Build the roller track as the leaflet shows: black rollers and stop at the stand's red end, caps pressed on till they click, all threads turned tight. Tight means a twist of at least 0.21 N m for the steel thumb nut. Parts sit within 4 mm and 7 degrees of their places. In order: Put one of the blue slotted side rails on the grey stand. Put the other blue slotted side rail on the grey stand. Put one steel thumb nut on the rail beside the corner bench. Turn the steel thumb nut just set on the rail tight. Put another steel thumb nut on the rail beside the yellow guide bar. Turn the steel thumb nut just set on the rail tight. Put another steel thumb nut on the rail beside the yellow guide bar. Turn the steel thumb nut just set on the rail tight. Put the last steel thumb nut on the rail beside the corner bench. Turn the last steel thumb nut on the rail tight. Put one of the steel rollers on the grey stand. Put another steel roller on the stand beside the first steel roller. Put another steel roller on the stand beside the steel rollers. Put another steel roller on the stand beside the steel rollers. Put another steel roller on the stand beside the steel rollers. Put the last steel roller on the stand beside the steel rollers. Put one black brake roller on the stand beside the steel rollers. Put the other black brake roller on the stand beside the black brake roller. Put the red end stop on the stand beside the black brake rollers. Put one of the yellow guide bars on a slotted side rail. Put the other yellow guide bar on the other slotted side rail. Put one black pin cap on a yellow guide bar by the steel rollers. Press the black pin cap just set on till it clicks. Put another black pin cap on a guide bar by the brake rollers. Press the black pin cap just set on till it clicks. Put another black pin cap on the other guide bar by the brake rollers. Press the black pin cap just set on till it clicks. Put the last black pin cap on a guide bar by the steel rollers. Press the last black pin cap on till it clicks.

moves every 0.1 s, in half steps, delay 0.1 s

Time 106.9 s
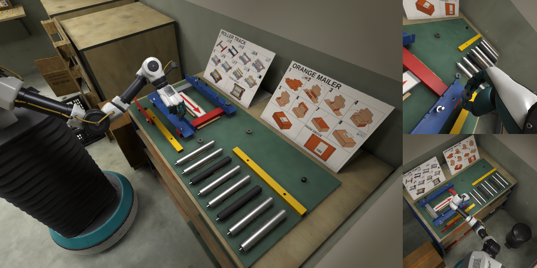C547 R464654427500600499571500429019t515529624i523564625m507562625r490543556l478542551e387636400

hold
hold
hold
hold
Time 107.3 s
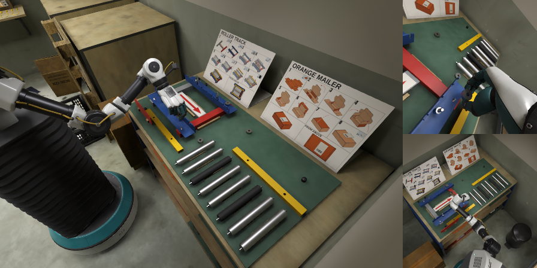C547 R465655426499600499571500429019t515529624i523564625m507562625r490543556l478542551e386636400

hold
hold
hold
hold
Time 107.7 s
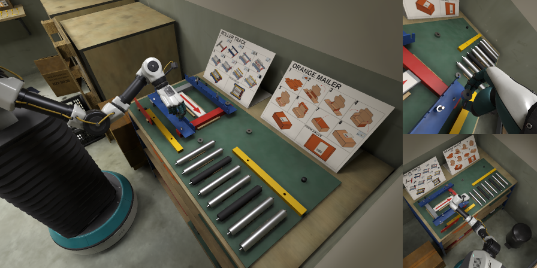C547 R464655427500600499571500429019t515529624i523564625m507562625r490543556l478542551e386636401

hold
R497514497
R498534494
R498546494
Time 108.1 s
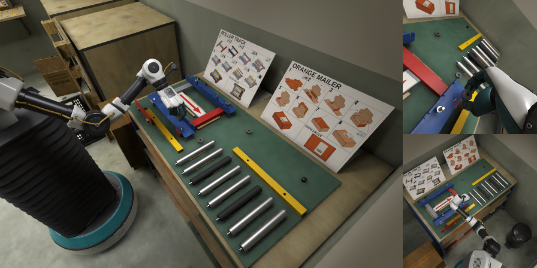C547 R465657426500600499571500429019t515529624i523564625m507562625r490543556l478542551e386637400

R497544497
R496542499
R496534499
R497518499
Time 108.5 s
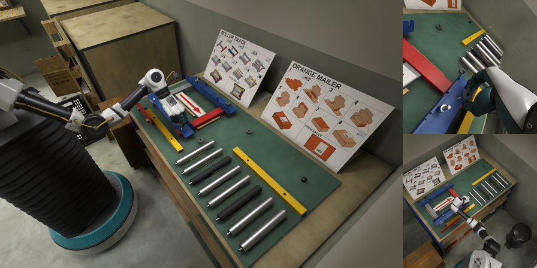C547 R465667426499600499571500429019t515529624i523564625m507562625r490543556l478542551e383640399

R497502499
hold
hold
R500498500
R502502499
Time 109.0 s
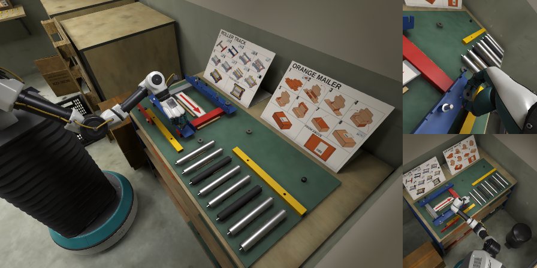C547 R465669425500600499571500429019t515529624i523564625m507562625r490543556l478542551e382640398

R500504500
R498504501
R498504501
R497502499
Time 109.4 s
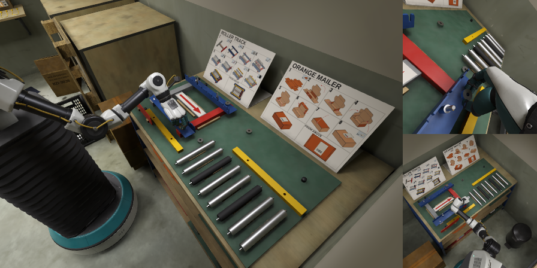C547 R465671426500600499571500429019t515529624i523564625m507562625r490543556l478542551e382640399

R496502499
R496504499
R498502501
hold
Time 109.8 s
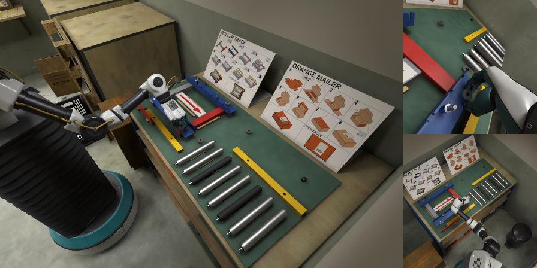C547 R465672425500600499571500429019t515529624i523564625m507562625r490543556l478542551e382641398

hold
hold
R501496504t501506499i500497499m500498499
R504496507501500497500t500499500i500499500m500499500
R507496510t500498500i500502500m500502500
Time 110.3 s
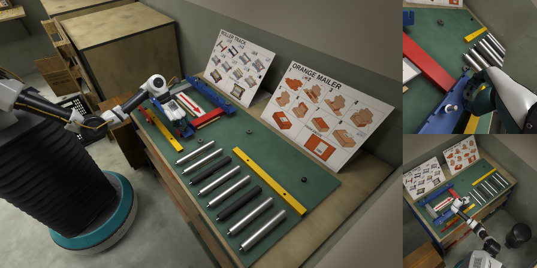C547 R465673425500600499571500429020t514529624i523564625m507562626r490543556l478542551e382641399

R511496513502500499500t501500500i500501500m500501500
R512496513
R509498508i500499500
R503496503t501501500m500498499
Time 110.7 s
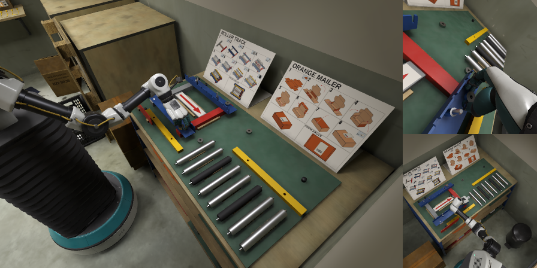C547 R468673428500600500571500429023t514527624i523565625m507565626r490543556l478542551e383639402

hold
hold
hold
Rm500498500
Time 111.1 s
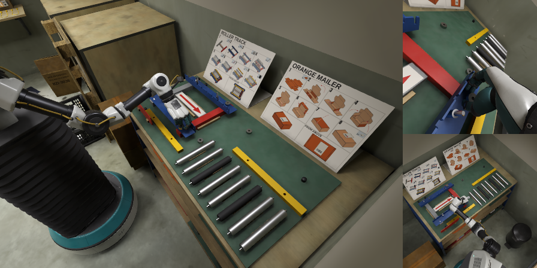C547 R468673428500600500571500429021t515528624i523564625m507564625r490543556l478542551e383639403

R497496499
R497496497
hold
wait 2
R490498507
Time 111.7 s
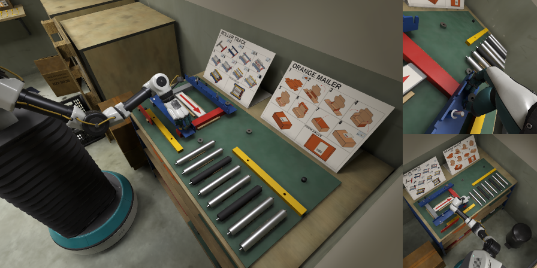C547 R468673428500600500571500429021t515528624i523564625m507563626r490543556l478542551e383639402

R481498512
R480498502500502500500
R479500488
R479500481m499491497
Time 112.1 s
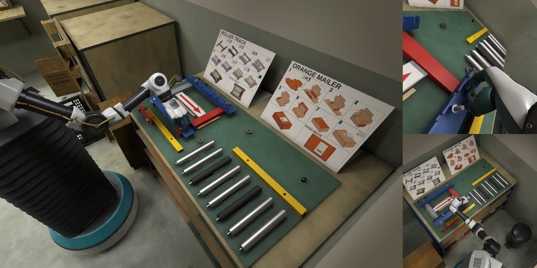C547 R466673428501600500570500429024t515528624i523564625m508570627r490543556l478542551e382640402

R478498484m499490497
R475498487m499490497
R471498488i499496499m499492497
R478496484i499493499
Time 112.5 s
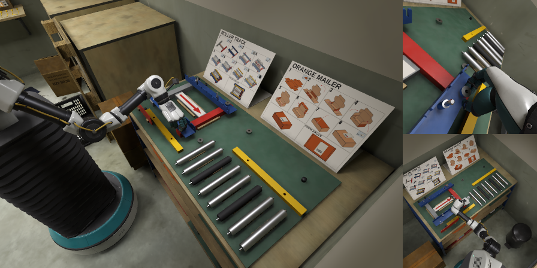C547 R462673425501600500570500429023t515528624i525570626m507561625r490543556l478542551e380642397

R491496478i498491498m500502500
R518496478i499491498m501505502
R535496485i499496499m501506502
R525496505i500502501m500505501r500499502l500500503
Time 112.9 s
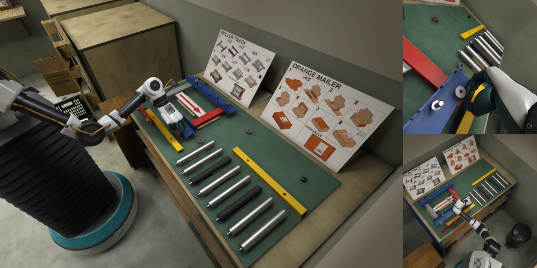C547 R463673421500600500570500429019t515528624i523562624m507562625r490543556l478542551e380643392

R505496523i501504501r500498506l501498505
R503496529t504503500
R510496524t506503500r500499504
R521496512t508504500
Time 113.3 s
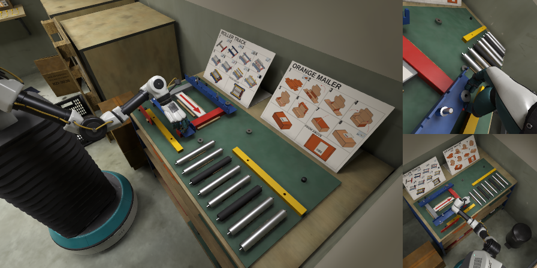C547 R466673424500600500570500429025t510525624i524565625m507565625r490541561l479540556e382641397

R528496504t508506499
R515494508t507509499
R497494516t504510498
R479496519t501508498
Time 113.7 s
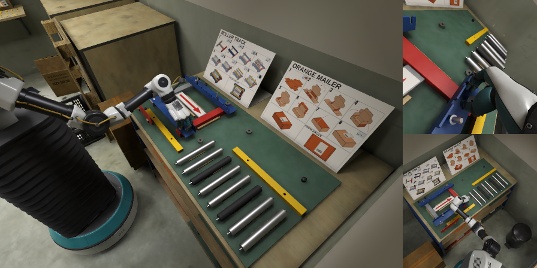C547 R470673427500600500570500429023t518528625i524565625m507565625r490541562l479540556e384638402

R474494517t498502499
R475496502t496498501
R479498488t496496501
R481498481m499493498
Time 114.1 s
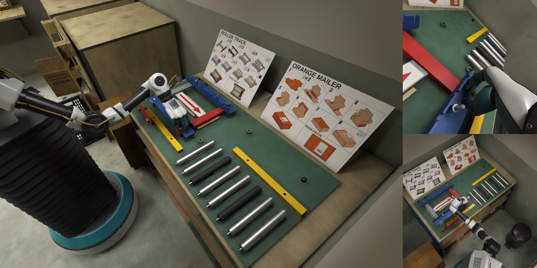C547 R466673428500600500570500429023t516531624i524565625m507571627r490541562l479540556e382640402

R479496481m499492498
R476496484m499492498
R472498486i499496499m500494498
R479498481m500498499
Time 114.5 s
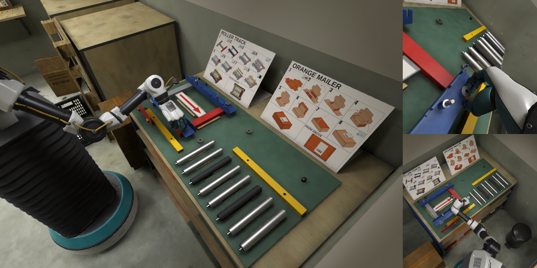C547 R463673425501600500570500429024t515529624i525571626m506563625r490541562l479540556e380642397

R491498478i498491498m500502500
R516498478i498492498m500503501
R535496485i499497500m500503501r500500501l500500501
R525496505i500501501r500500502l500500502
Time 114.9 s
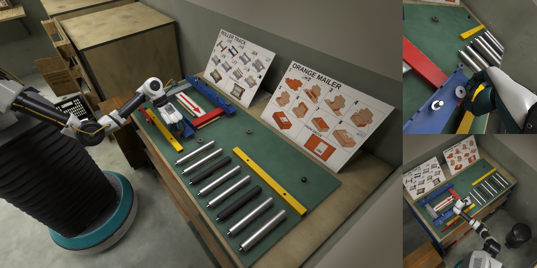C547 R463673421500600500570500429020t515529624i523562624m506564625r490541562l479540556e380643392

R505496522i501503501
R503496529t505502500r500500502
R510496526t507502500
R521496514t508503500
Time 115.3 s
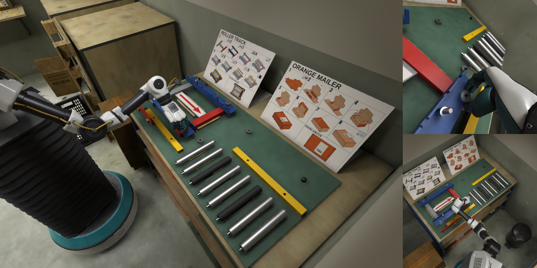C547 R466673424500600500570500429025t510525624i524565625m506566625r490541564l478540558e382641397

R528496502t508506500
R514496506t506508499
R495496516t503510499
R479496521t501508499
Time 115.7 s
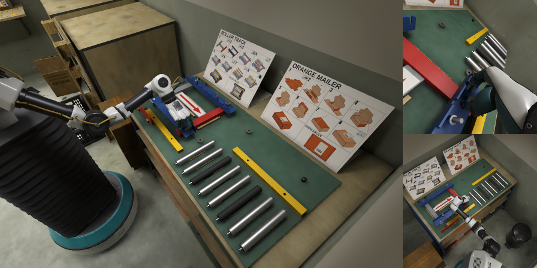C547 R470673427500600500570500429023t519528625i524565625m506566625r490541565l478540558e384638402

R474494517t498502500
R477494499t496498500
R481498485t496496500m500496499
R481498481m499493498
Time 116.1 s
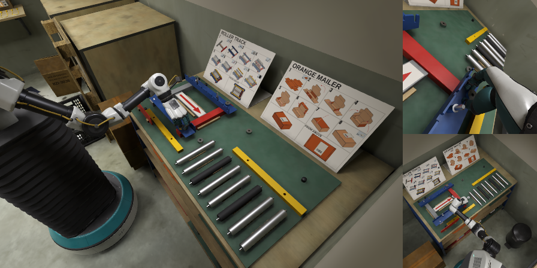C547 R466673428500600500570500429022t516531624i524565625m507571627r490541565l478540558e382640402

R479498481m499492498
R475498487m499493498
R473498488i499497499m500495498
R479498481i498494499m500499499
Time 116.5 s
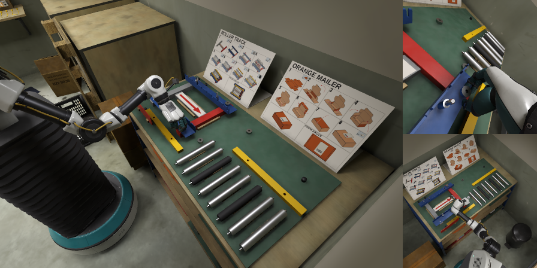C547 R462673425501600500570500429024t515529624i525571626m506563625r490541565l478540558e380642397

R490498476i498491498m500502500
R516496478i499491498m500503501
R535496485i500498499
R525496505i500502501r500500501l500499501
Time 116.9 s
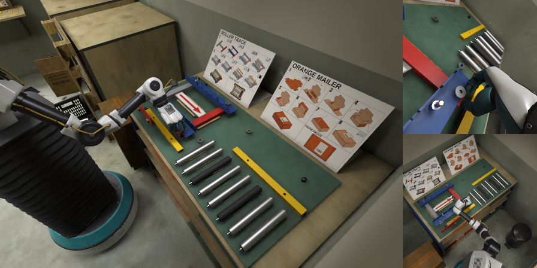C547 R463673421500600500570500429020t515528624i523562624m506565625r490541565l478540558e380643392

R505496522
R503496529t504502500i500502501
R510496524t507502500l501500500
R523496514t508503500
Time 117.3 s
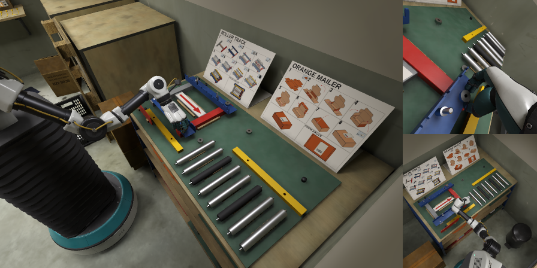C547 R466673424500600500570500429025t510525624i523565626m506565625r490541565l478539559e382641397

R528496504t508505500
R514496506t506508499
R495496516t503510499
R479496519t501508499
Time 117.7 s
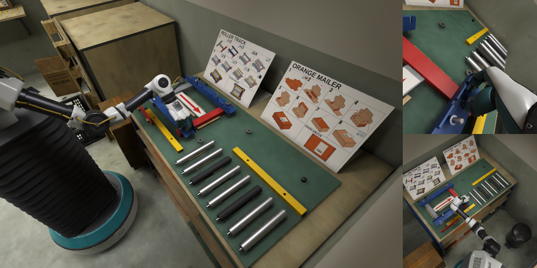C547 R470674427500600500570500429023t518527625i523565626m506565625r490541566l479539559e384638402

R472494517t498502500i501500500
R477494501t497498500
R481498485t496496500m500496499
R481498479m500493498
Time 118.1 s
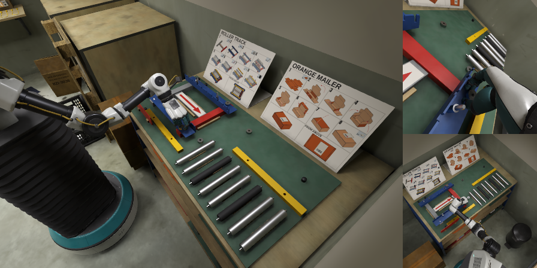C547 R466673428501600500570500429023t517531624i524565626m507571627r490541566l479539559e382640402

R480498483m500492498
R475498487m500493498
R473498488i499497499
R483498485i498494498
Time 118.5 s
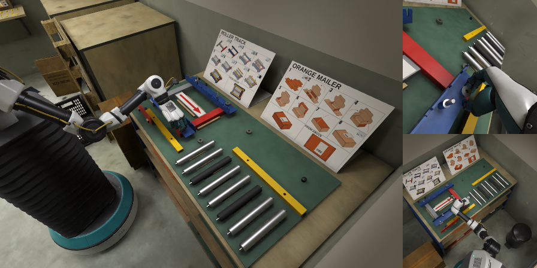C547 R462673425501600500570500429024t515528624i525571627m507563625r490541566l479539559e380642397

R496498482i498491498m500502500
R500496487i498492498m500503501
R500496494i499494499
Ri500499500
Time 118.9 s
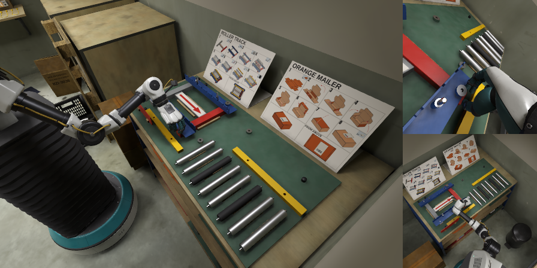C547 R462673422500600500570500429021t515528624i523564625m507565625r490541566l479539559e380643393

Ri500501500
R500496500i501502501
R514496491
R527494487500498500500i500502501
R520494502i500501500
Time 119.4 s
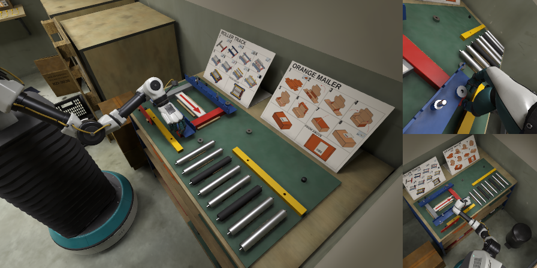C547 R463674421500600500570500429022t515528624i524564625m507565625r490541566l479539559e381642393

R502494520t502502500
R503496529t505504500
R510496524t507504500
R523494514t508505500
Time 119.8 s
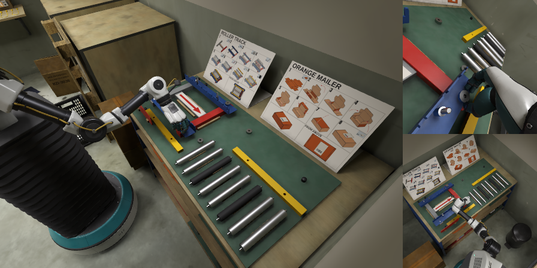C547 R466674424499600500571500429025t510525624i524565625m507565625r490541566l479539559e382641397

R528496504t508506500
R515496508t506509499
R495496516t503510498
R479494521t500507498
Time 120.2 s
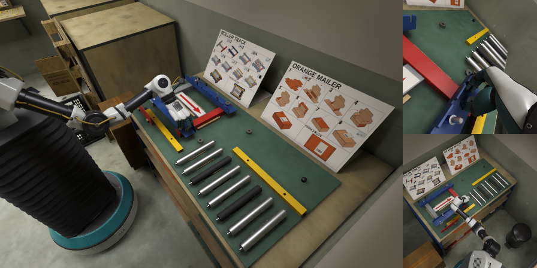C547 R470674426499600500571500429024t518526625i523565625m507565625r490541566l479539559e384638402

R473494519t498502499
R475496502t496497500
R481498485t497496501
R481498479m499493498
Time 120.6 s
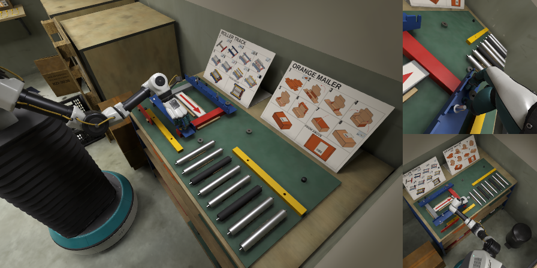C547 R466673429500600500571500429022t517532624i524565625m507571627r490541566l479539559e382640402

R479498481m499492498
R475498487t499499500m499492498
R473498488m499494498
R479498481i499494499
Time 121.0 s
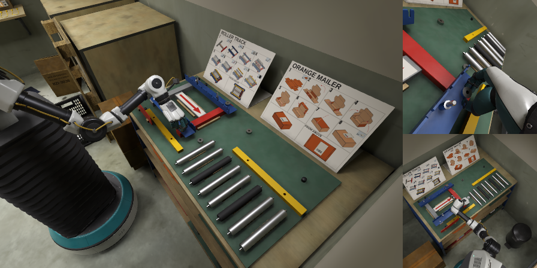C547 R463673425501600500571500429024t516529624i525570626m506565625r490541566l479539559e380642397

R490498476i498491498m500502500
R516498476i498491498m501503501
R535496485i499497499m501503501
R525496505i500501501
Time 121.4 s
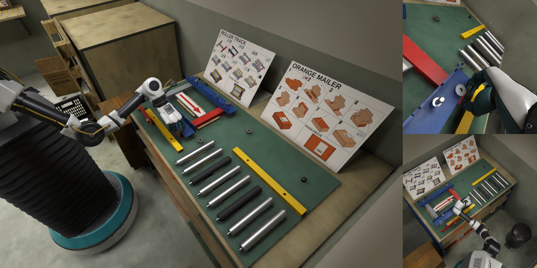C547 R462674421500600500571500429021t515528624i523563625m506564625r490541566l479539559e380643392

R503496524t501501500i501503501
R501496529
R512496524t506503500
R523496514t507504500
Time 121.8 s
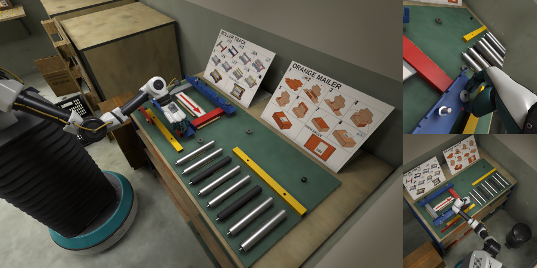C547 R465674424500600500571500429024t510526624i524565625m507565625r490541566l479539559e382641397

R528496504t508506500
R514496506t507509499
R495494516t504510498
R479494521t501508498
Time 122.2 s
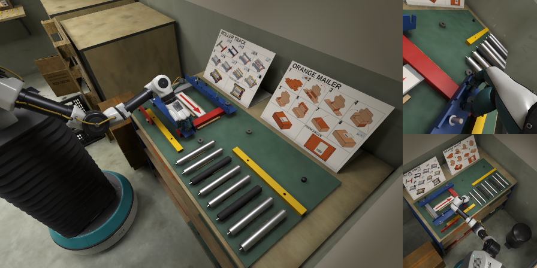C547 R470674426499600500571500429025t518525625i524565625m507565625r490541566l479539559e384638402

R473494519t499503499
R475496502t496498501
R479498488t496496501
R479498481m499493498
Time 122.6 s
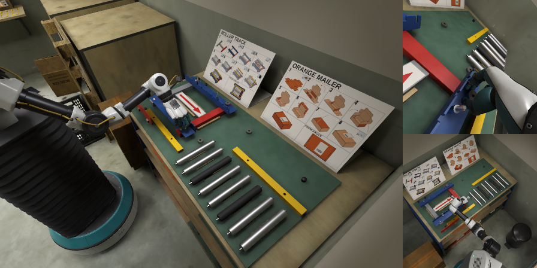C547 R466673429500600500571500429021t518532624i524565625m507571627r490541566l479539559e382640402

R479498481
R474498485m499492498
R471498488i499497499m499494498
R479498481i498494499m500497499
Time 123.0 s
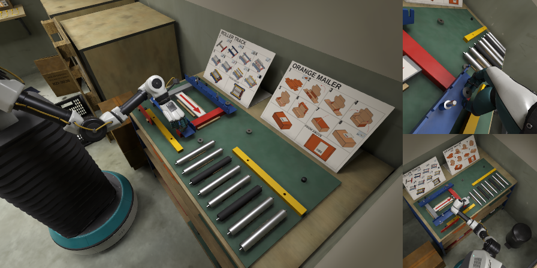C547 R463673425501600500571500429024t515529624i525570626m506565625r490541566l479539559e380642397

R492498475i498491498m500502500
R516498478i499491498m500503501
R536496487i500498500m500503501
R525496505i500501501
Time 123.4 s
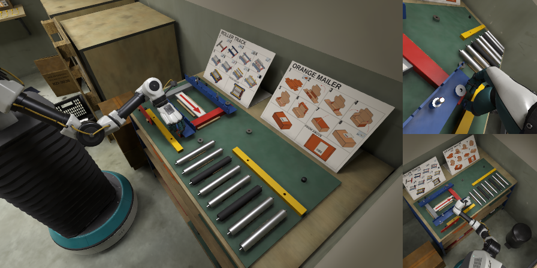C547 R462674421500600500571500429020t515528624i523563625m506564625r490541566l479539559e380643392

R503496522i500503501
R501496529t505503500
R512496524t507503500
R523496512
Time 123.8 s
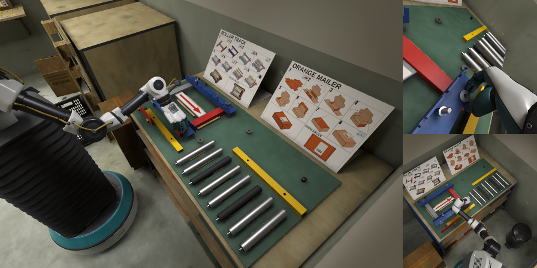C547 R465674424499600500571500429024t510526624i523565626m506565625r490541566l479539559e382641397

R526496502t508506499
R515496508t506509499
R497494518t503510498
R479494521t501508498
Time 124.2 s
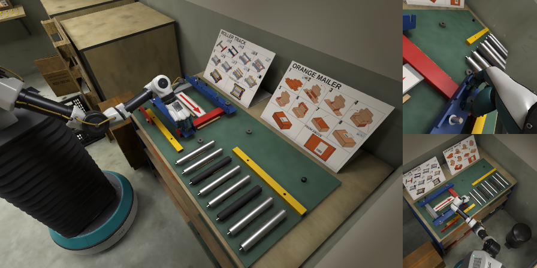C547 R470674426499600500571500429025t518525625i523565626m506565625r490541566l479539559e384638402

R472494517t498501500i501500500
R475496502t496498501
R479498486t496496501
R479498479m500493498
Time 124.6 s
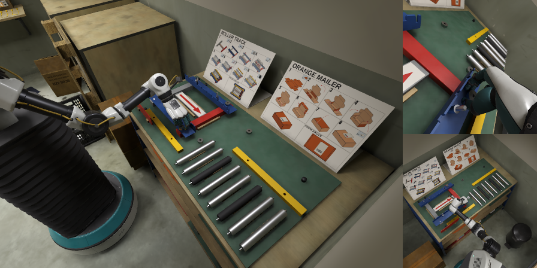C547 R466673429500600500571500429022t517531624i524565626m507571627r490541566l479539559e382640402

R479498481m500492498
R477496486m500493498
R473498488i499497499m499494498
R478498484i498494499m499497499
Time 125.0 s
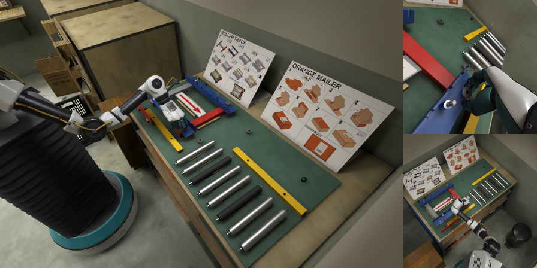C547 R463673425500600500571500429024t515528624i525570626m507565625r490541566l479539559e380642397

R491498478i498491498m500501500
R516496476i498491498m500503501
R535496485i500497499
R525496505i501501501m500502501
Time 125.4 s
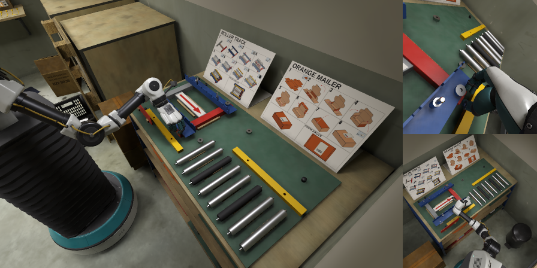C547 R462674421500600500571500429020t515528624i523563625m506563625r490541566l479539559e380643392

R503496522i501503501
R503496529t505503500
R512496524t507503500
R523496514t508504500
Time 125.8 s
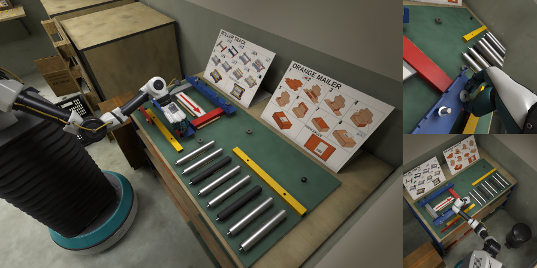C547 R466674424499600500571500429024t510526624i524565626m506565625r490541566l479539559e382641397

R526496502t508506499
R513496507t506509499
R493494513t503510498
R487494512t500508498
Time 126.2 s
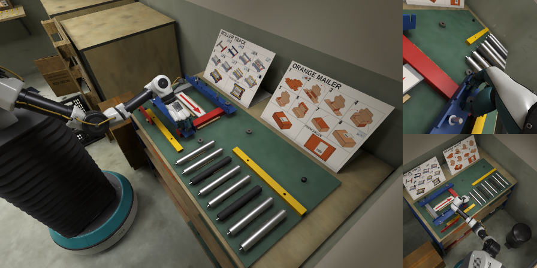C547 R470674426499600500571500429025t518525625i524565626m506565625r490541566l479539559e384638402

Rt499504499
R494496502t497498501
Rt497496501
R496498501t497496501
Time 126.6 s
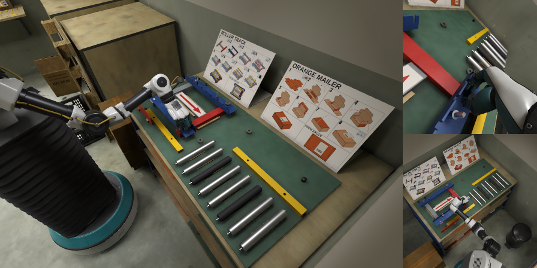C547 R469674428500600500571500429018t518532624i524565626m506565625r490541566l479539559e383639403

R488498508
R478496511500502500500
R477496501
R479498488m500495498
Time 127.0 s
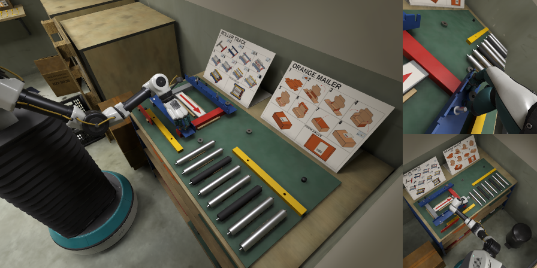C547 R467674429500600500570500429024t515528625i524565626m506570627r490541566l479539559e382640403

R479498481m500492498
R480496483m499491497
R475496487m499491497
R473498488i499495499
